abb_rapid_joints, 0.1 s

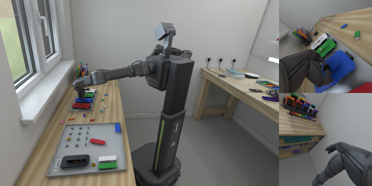R joints 101 73 -90 126 69 -75 56, 481 -266 1083, 0 -1 -100, 100 0 0, 81, tips 13 -11 103, 20 90 104, 5 89 105, -8 34 55, -18 33 50. L joints 64 73 -90 70 127 -39 -60, 510 478 844, -1 0 -100, -84 55 1, 8, tips 15 -25 90, 15 -53 92, 6 -37 60, -8 -35 54, -18 -33 49. Torso joints 739. Base. Camera -749 980 1525, 67 -62 -42, -65 -76 8
T_ROB_R: MoveAbsJ [101.4,72.5,-90.3,125.8,68.6,-74.9,55.8], vmax, fine, tool0;
T_ROB_R: g_MoveTo 80.6;
T_ROB_R: Set_thumb [12.7,-10.7,103.2];
T_ROB_R: Set_index [20.0,89.6,103.9];
T_ROB_R: Set_middle [5.1,89.1,105.0];
T_ROB_R: Set_ring [-8.0,34.2,55.2];
T_ROB_R: Set_little [-18.0,32.9,50.2];
T_ROB_L: MoveAbsJ [64.1,73.1,-89.9,69.9,126.5,-38.8,-59.7], vmax, fine, tool0;
T_ROB_L: g_MoveTo 7.5;
T_ROB_L: Set_thumb [15.4,-25.0,90.1];
T_ROB_L: Set_index [14.7,-53.0,91.9];
T_ROB_L: Set_middle [5.6,-37.3,59.8];
T_ROB_L: Set_ring [-8.5,-34.7,54.1];
T_ROB_L: Set_little [-18.2,-33.2,48.7];
Set_torso [739.3];
Set_base [0.0,0.0,0.0];

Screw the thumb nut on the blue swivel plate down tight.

T_ROB_R: MoveAbsJ [101.4,72.4,-90.3,125.7,68.6,-74.9,55.8], vmax, fine, tool0;
T_ROB_R: g_MoveTo 80.1;
T_ROB_R: Set_thumb [12.7,-10.8,103.3];
T_ROB_R: Set_middle [5.0,89.3,104.9];
T_ROB_R: Set_ring [-8.0,34.4,54.5];
T_ROB_R: Set_little [-17.9,32.9,49.6];
T_ROB_L: MoveAbsJ [64.0,73.1,-89.9,69.7,126.7,-38.8,-59.9], vmax, fine, tool0;
T_ROB_L: g_MoveTo 0.0;
T_ROB_L: Set_thumb [12.9,-30.9,88.4];
T_ROB_L: Set_index [16.7,-46.6,89.4];
T_ROB_L: Set_middle [5.5,-37.3,59.9];
T_ROB_L: Set_little [-18.0,-33.2,48.8];
Set_base [-0.3,-0.1,0.0];
